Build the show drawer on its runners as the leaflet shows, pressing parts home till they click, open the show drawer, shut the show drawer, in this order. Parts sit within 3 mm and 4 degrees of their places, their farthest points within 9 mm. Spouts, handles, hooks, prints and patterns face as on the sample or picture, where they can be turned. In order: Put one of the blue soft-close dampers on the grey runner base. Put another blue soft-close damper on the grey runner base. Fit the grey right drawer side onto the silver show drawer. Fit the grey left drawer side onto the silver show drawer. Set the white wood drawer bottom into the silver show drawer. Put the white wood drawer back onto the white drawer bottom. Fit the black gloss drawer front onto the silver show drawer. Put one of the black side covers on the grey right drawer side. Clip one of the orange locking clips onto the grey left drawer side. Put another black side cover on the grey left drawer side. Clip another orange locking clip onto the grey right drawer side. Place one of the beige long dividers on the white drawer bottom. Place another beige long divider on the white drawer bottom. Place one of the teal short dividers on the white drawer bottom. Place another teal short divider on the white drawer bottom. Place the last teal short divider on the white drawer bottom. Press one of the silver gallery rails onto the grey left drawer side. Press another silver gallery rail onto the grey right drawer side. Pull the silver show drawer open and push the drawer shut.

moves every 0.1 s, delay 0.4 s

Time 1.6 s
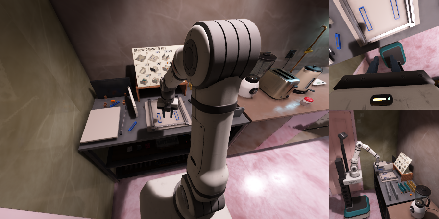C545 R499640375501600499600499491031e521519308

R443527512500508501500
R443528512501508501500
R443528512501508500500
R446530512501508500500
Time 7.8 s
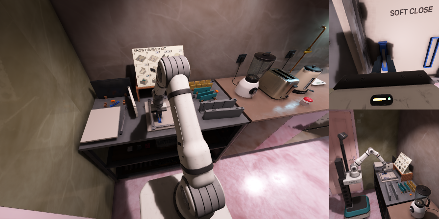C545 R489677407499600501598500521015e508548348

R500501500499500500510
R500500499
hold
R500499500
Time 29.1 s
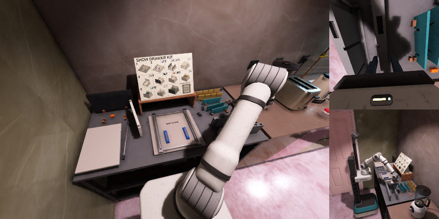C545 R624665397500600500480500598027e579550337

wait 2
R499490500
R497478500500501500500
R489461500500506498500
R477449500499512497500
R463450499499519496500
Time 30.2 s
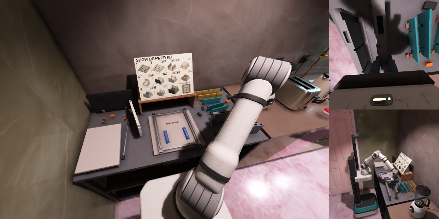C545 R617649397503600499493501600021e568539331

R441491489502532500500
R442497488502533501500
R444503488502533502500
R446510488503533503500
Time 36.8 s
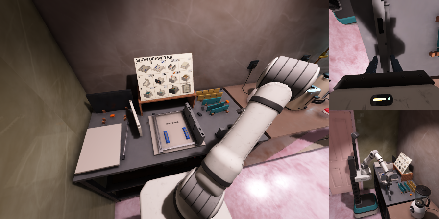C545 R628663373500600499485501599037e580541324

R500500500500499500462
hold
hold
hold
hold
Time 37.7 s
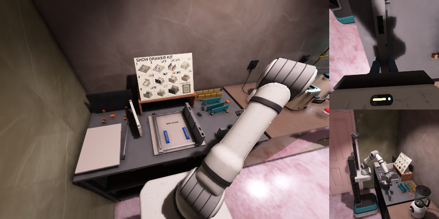C545 R628665373500600500484500599022e581542325

R498478500500501500500
R491460500501505500500
R480447500500509500500
R468445500500513501500
R458452500499516501500
R451460500499518501500
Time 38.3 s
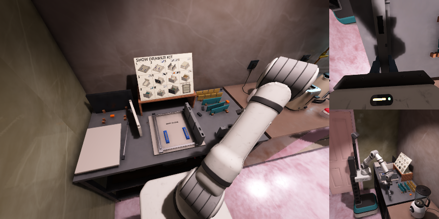C545 R628660373500600499485501599021e577538322

R446466500499518501500
R442472500499519501500
R440477500499519501500
R438482500499518501500
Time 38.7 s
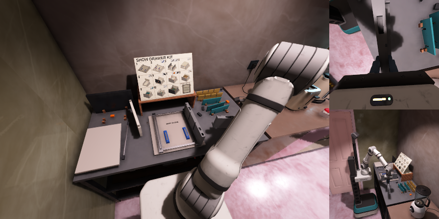C545 R613639373499600499506501600021e562526313

R437486499499518501500
R437490499499518500500
R437493499499517500500
R437497499499517500500
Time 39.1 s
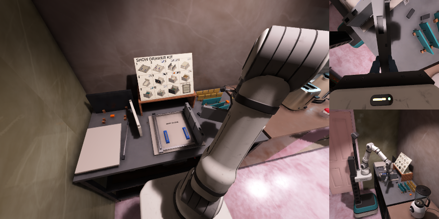C545 R589628373498600499534502594021e548519304

R437499499499517500500
R437502500499516500500
R436505500500516500500
R437508499500516500500
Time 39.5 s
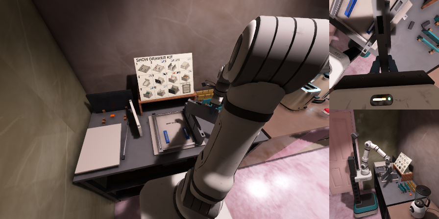C545 R562624373498600498558503582021e538516297

R438510499500516499500
R438514499500516499500
R439517499500516500500
R441521499501516500500
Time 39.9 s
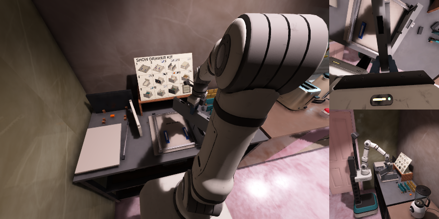C545 R535626372498600498576503565021e532515296

R443526499501516499500
R450531499501515499500
R459534500501513500500
R475529500501508501500
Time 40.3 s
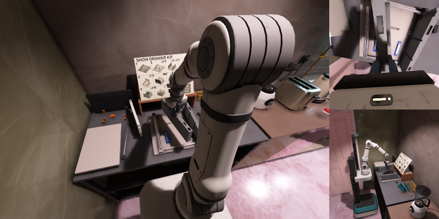C545 R510633371499600498589502545021e525517301

R488521499500504501500
R496510499
hold
hold
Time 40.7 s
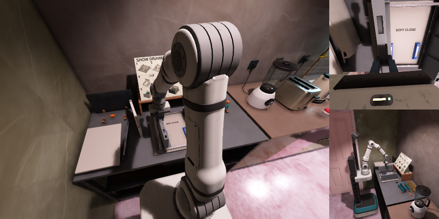C545 R490646371500600501597500525021e516521311

hold
R500501500500500499500
R500505500
R500508500
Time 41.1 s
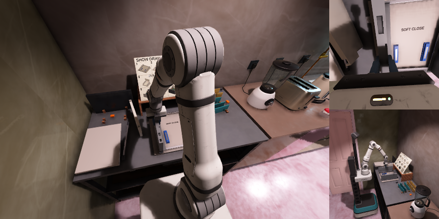C545 R488651370499600500597501523021e514522313

R500509499
R500505499
hold
hold
hold
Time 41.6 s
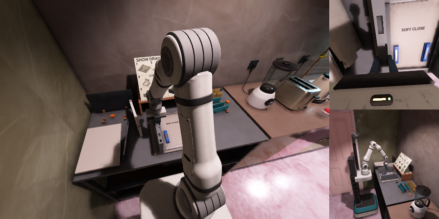C545 R488654371500600500597500523021e513524316

hold
R500503500
R500507500
R500508500
R501508500
R501510500
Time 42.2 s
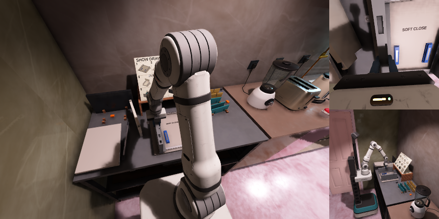C545 R488655370500600500597500523021e513524316

R501512500
hold
hold
R501505500
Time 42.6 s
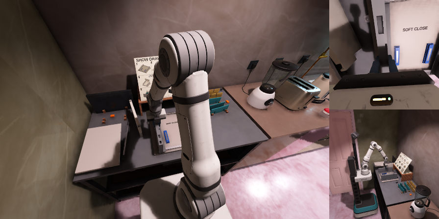C545 R488657371500600501597500523021e512525318

R501501500500500500510
R501500500
hold
hold
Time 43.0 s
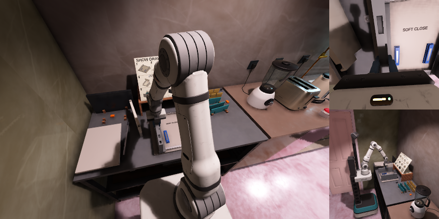C545 R488656371500600501597500523021e512525318

R500498499
R500490499
R500480500
R500466500
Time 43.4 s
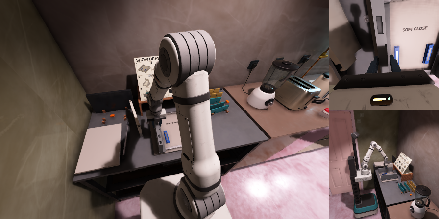C545 R488656371500600501597500523031e512524317

R500457500500500500504
R500462500
R500476499
R500490500
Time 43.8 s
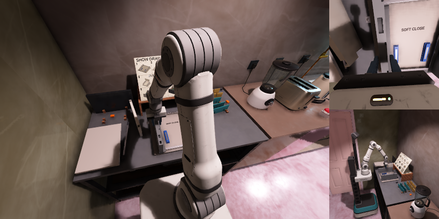C545 R488648370500600501597500523031e515521311

hold
hold
R500500500
hold
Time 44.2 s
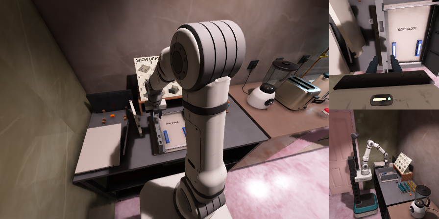C545 R488637370500600501597500523035e518518304

hold
B498500497
B491500490
B481500478
R501499498 B472501463
B464501450
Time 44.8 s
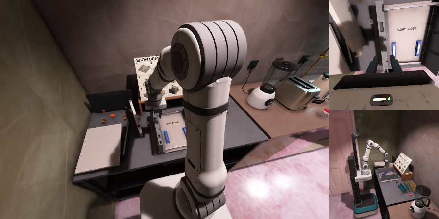C545 R488637370500600501597500523035e518518304

R501500500 B456501437
R501500500 B450502426
B447502419
R501500500 B446502413
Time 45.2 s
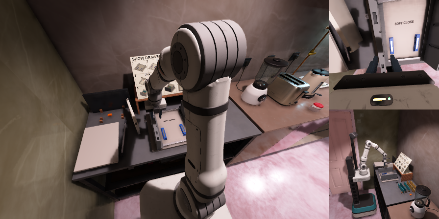C545 R488637371500600501597500523035e518518304

B446503408
B449504407
B454504412
B460505419
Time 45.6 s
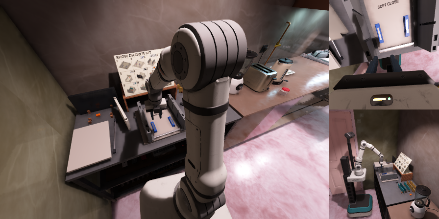C545 R489637371500600501597500523035e518518304

B467506430
B477505445
R499501502 B487506464
R499501502 B494507485
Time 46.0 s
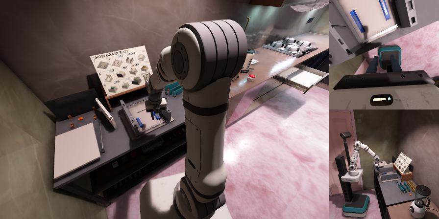C545 R489637371500600501597500523035e517518306

R497500499 B496507503
B493507521
R500499499 B489507542
R499499498 B485506567
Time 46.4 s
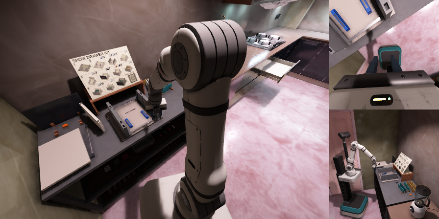C545 R488637371500600501597500523035e518518304

R498500499 B482506588
R499500499 B480506603
B479506612
R499500499500499500500 B479507616
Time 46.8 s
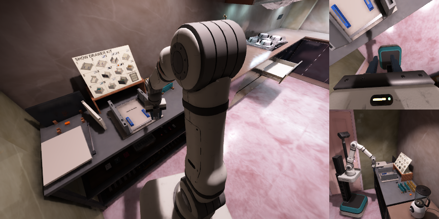C545 R488637370500600501597500523035e518518304

B480508616
B482508609
B485508597
R502499500 B489509578
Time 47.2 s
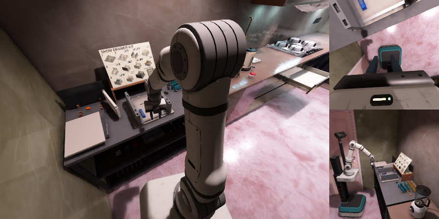C545 R487637370500600501597500524035e518518304

B493510555
R501501502500501500500
hold
R501500501
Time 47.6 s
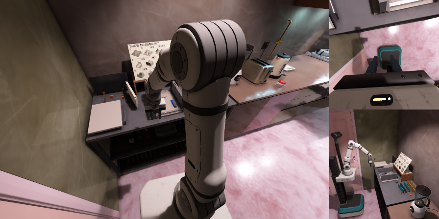C545 R487636370500600501597500524035e518518305

R501500501
hold
hold
hold
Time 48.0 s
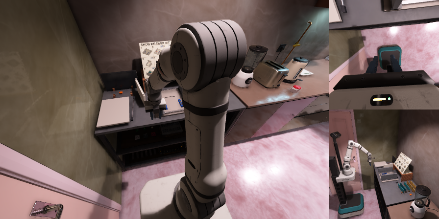C545 R488637370500600501597500523035e518518304

hold
hold
hold
R493497504503502503500 B500500500
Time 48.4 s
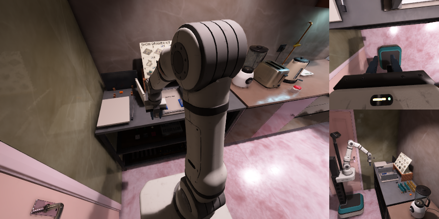C545 R488637371500600501597500523035e518518304

R484495508507506506500
R469501508511512511500
R455510507514518517500
R447518505514523520500
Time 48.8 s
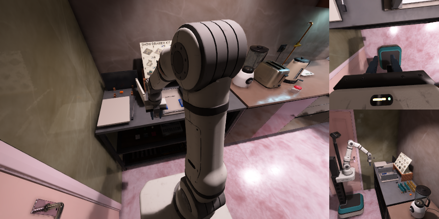C545 R487636371498600502598501522035e518518304

R445523502513525521500
R446527499512525520500
R447529497511525520500
R448529497512525520500
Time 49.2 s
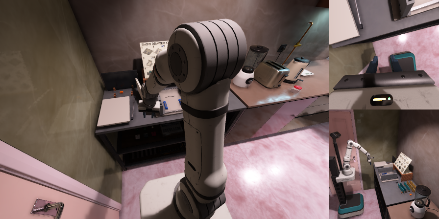C545 R470640374480595523598521500035e515518303

R448528498514525520500
R450526499516524520500
R453523500518522521500
R457517500520519522500
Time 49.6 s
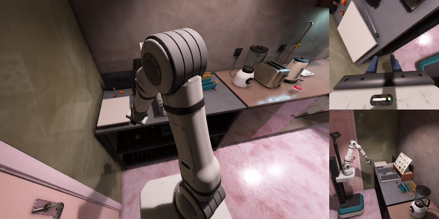C545 R448652373467581548582550472035e500524309

R459510500521517522500
R462503499523515523500
R466499497524513523500
R474498496522511522500
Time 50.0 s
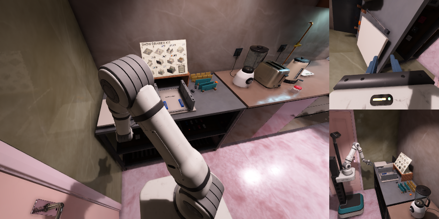C545 R428661373466555576551579466035e474540312

R481499497520510520500
R489502501514507514500
R495505506508505508500
hold
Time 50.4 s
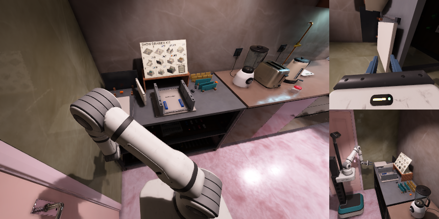C545 R414662372471517594516598488035e453561308

R501501502501501501500
hold
R500500500
R499501501
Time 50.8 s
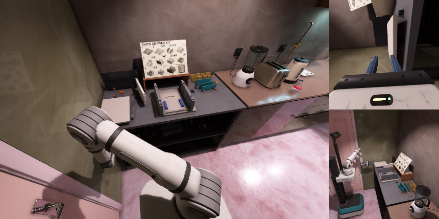C545 R411663373478499597501600501035e446573307

R499508505
R498517511
R495524521
R493525529
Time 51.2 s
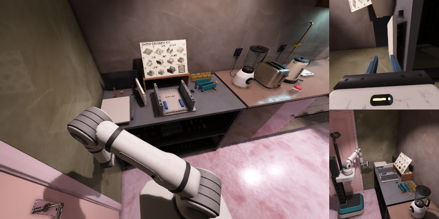C545 R411663373478499597501600501035e446573308

R493517534
R493506535
R494500528
R496499519
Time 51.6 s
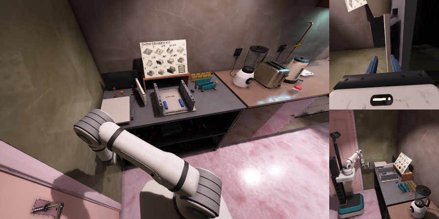C545 R409672381478499598501600501035e445582314

R498500509
R499500503
hold
R500499500500500500464
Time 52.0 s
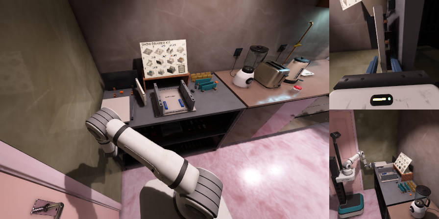C545 R406674393478499598501600501035e447586321

hold
hold
hold
hold
